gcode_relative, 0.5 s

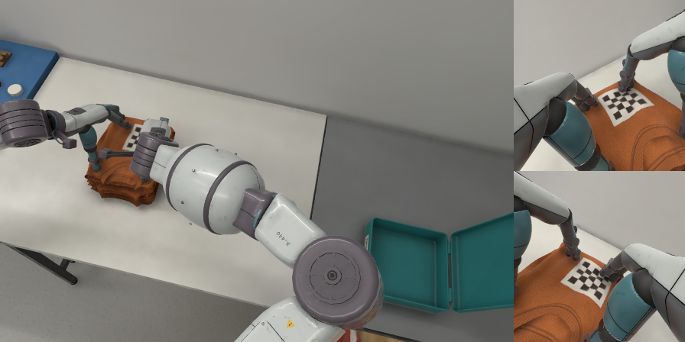R 796 -67 92, 1 22 -98, 100 6 3, 118, tips 22 -9 152, 30 129 154, 6 131 155. L 804 42 97, -3 -23 -97, -98 21 -2, 119, tips 21 14 152, 30 -127 154, 6 -131 154. Base. Camera 311 -360 986, 48 1 -88, 15 -99 7

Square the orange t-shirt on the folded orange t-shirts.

T1 G91 G1 X-0.1 Y-0.1 Z10.2 A0.0 B0.0 C0.0 S117.4
T1 M100 (index) 0.0 -2.0 0.6
T1 M100 (middle) -0.1 -2.0 0.2
T2 G91 G1 X0.0 Y0.0 Z10.2
